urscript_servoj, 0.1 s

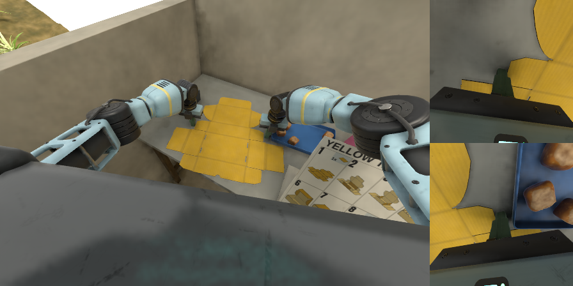R joints 102 10 -131 47 117 -58 35, 606 -175 12, -1 -1 -100, -7 -100 1, 0. L joints 85 15 -80 40 73 -77 21, 622 210 12, 0 0 -100, -7 -100 0, 0. Torso joints 478. Base. Camera 133 11 587, 55 9 -83, 16 -99 0
servoj([1.7836, 0.1738, -2.2786, 0.8240, 2.0483, -1.0150, 0.6098]) # right
rq_move(255) # right
servoj([1.4797, 0.2653, -1.4000, 0.7053, 1.2765, -1.3358, 0.3707]) # left
rq_move(255) # left
set_torso([0.478])
set_base([0.000, 0.000, 0.0000])

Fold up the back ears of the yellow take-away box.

servoj([1.7799, 0.1702, -2.2749, 0.8191, 2.0520, -1.0152, 0.6042]) # right
servoj([1.4797, 0.2629, -1.3977, 0.7024, 1.2792, -1.3343, 0.3681]) # left
rq_move(254) # left
set_base([0.000, 0.000, 0.0006])
